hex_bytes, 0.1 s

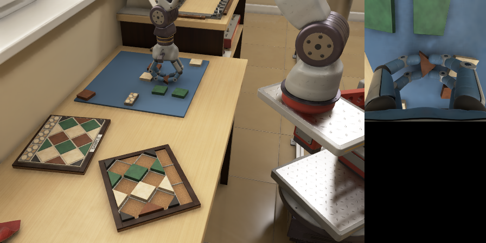R -62 657 1174, 0 100 0, -99 0 16, 14, tips 18 -16 130, 18 14 131, -18 13 131, -18 -14 131. Base. Camera 670, 0 59 81, 100 0 0

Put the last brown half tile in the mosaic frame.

800800800800800800FFF800800800800800800800800800800800800800800800
